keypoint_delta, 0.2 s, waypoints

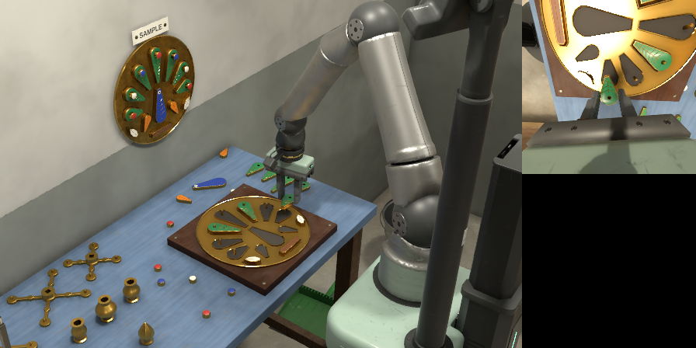R 72 1052 1487, 1 100 0, -87 0 49, 33. Camera 1124, 0 55 83, 100 0 0

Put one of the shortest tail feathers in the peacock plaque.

R489506485490500506507500494
